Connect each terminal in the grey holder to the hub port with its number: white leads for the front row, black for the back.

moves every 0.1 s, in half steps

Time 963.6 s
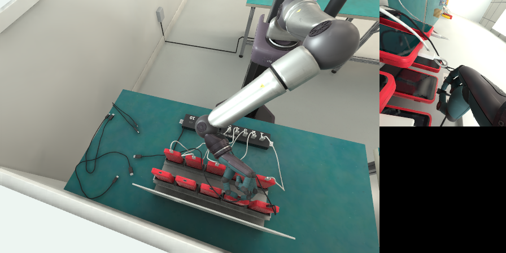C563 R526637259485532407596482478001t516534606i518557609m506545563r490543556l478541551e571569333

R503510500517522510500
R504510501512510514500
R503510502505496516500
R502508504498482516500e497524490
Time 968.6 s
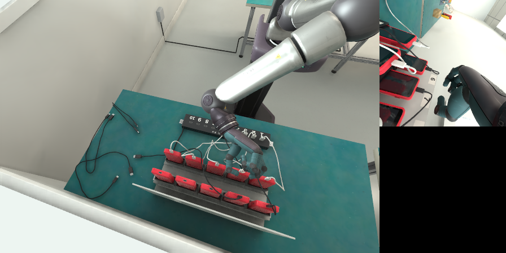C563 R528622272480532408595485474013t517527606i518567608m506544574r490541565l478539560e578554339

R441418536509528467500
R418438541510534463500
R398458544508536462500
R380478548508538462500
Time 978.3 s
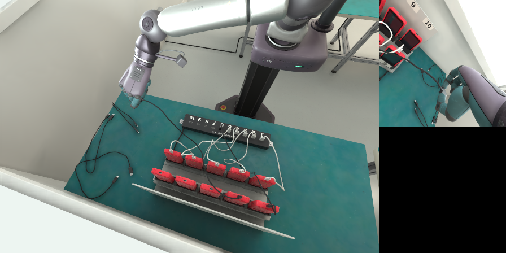C563 R448620337471595506463495407005t517533607i518559608m506545562r490543555l478542550e555549349

B500502500
B500512500
B500528500
B501544500
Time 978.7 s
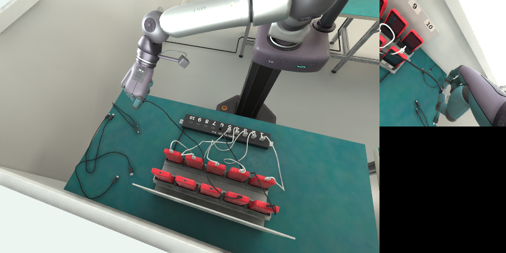C563 R452621336471596506463495407005t517532607i518559608m506545562r490543555l478542550e559549348

B501553500
B501553501
B500546501
R494500505500500500500 B500532500
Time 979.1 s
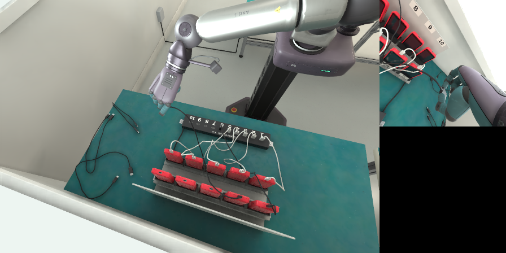C563 R474620329471595507463495407005t517532607i518559608m506545562r490543555l478542550e579549342

hold
hold
Rt499507496m500500501
R500500503
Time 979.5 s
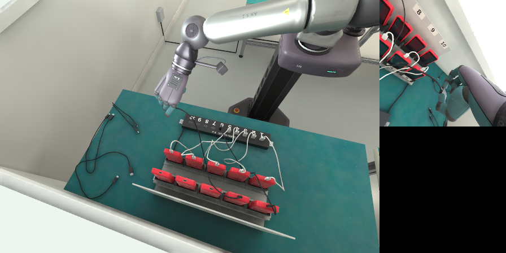C563 R475620329471595507463495407005t517532607i518559608m506545562r490543555l478542550e582549341

hold
hold
hold
hold
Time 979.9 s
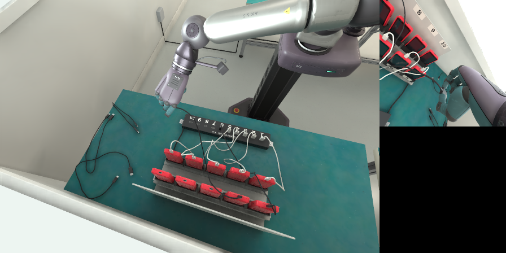C563 R476620329471595507463495407004t516533607i518559609m506545563r490543555l478542550e583549341

R525460506500504497500
R547420510499508494500
R569382514496510492500
R578368515497512490500
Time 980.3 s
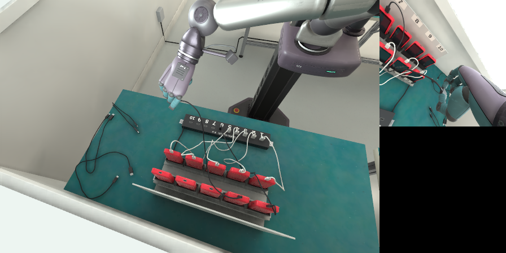C563 R483609329473596507460495409004t516533607i518559609m506545563r490543555l478542550e588544342

R581366518496514489500t500509495i502488493
R580366516498514489500t501511494i503487492
R581368518497514488500t501512493i503485490
R583370519497512490500t502514492i504483489
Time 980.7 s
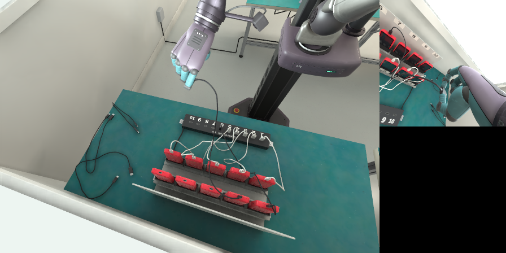C563 R495589332479598506453496412004t516533606i521559608m506545563r490543555l478542550e602535347

R590376519496512489500t502516491i501483488
R596384521496514489500i502482487
R605396520496514489500t503517490i504481487e593476529
R612408520496514489500
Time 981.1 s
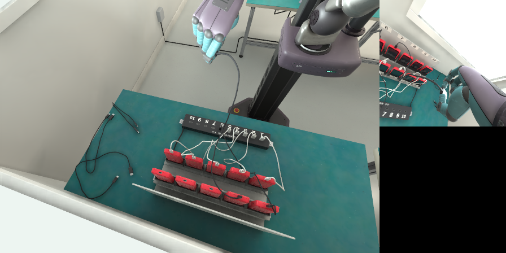C563 R510572334484599505447496415004t515533607i519559609m506545563r490543555l478542550e615528353

R623420521497512490500
R631430522497512490500
R639440523497512490500
R642448523496512489500
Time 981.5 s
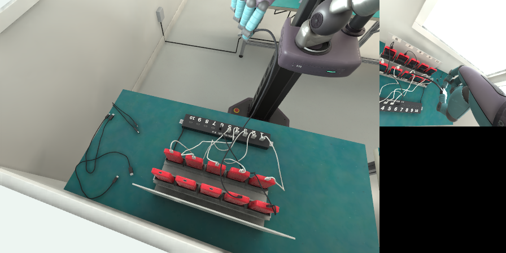C563 R529561337488599504441496419004t515533607i519559609m506545563r490543555l478542550e632528355

R636462521496512489500
R623474518496512489500
R598496515494514488500e578538495
R573516512492518487500e559534494
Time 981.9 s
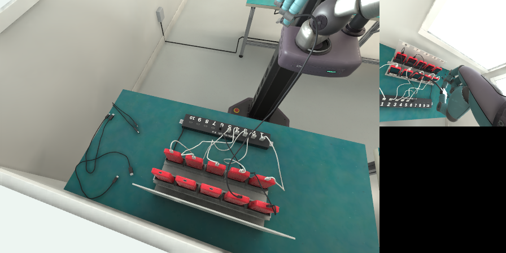C563 R548558339493600502436497423004t515533607i519559609m506545563r490543555l478542550e647534355

R543542509489524482500
R515566506485532479500t503515491i503483488
R486590502481536476500t502510494i502487492m500500499
R461610499478540476500t502506496i502490494
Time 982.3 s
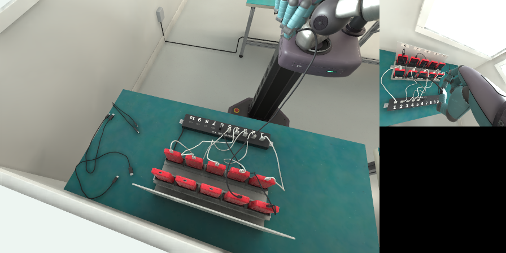C563 R551568339504600494424499435004t516533607i520559609m506545562r490543555l478542550e652538352

R445626497477542478500i501490494e463508470
R435636497475542479500t501507496e453502470
R431640496474542481500t501509495i500488493e444500471
R430642498473542483500t501511494i502486491m500500501e434498471
